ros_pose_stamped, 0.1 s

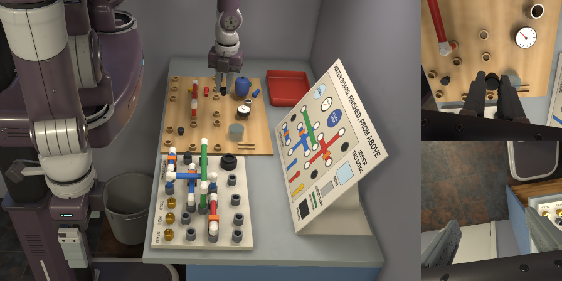R 94 -380 247, 0 0 -100, 0 100 0, 94. L 363 249 151, -1 0 -100, 96 -27 -1, 21. Base. Camera 278 -832 828, 4 77 -63, 100 -2 4
right_pose: {position: {x: 0.0942, y: -0.3803, z: 0.2469}, orientation: {x: 0.000, y: -1.000, z: 0.000, w: 0.001}}
right_gripper: {position: 0.0940}
left_pose: {position: {x: 0.3633, y: 0.2485, z: 0.1505}, orientation: {x: -0.798, y: -0.603, z: 0.002, w: 0.002}}
left_gripper: {position: 0.0205}
base: {forward: 0.0000, left: 0.0000, turn_left: 0.000}

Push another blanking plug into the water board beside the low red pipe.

right_pose: {position: {x: 0.0940, y: -0.3805, z: 0.2470}, orientation: {x: 0.000, y: -1.000, z: 0.000, w: 0.001}}
left_pose: {position: {x: 0.3485, y: 0.1814, z: 0.1546}, orientation: {x: -0.798, y: -0.603, z: 0.005, w: 0.003}}
left_gripper: {position: 0.0012}
base: {forward: 0.0001, left: 0.0000, turn_left: 0.000}
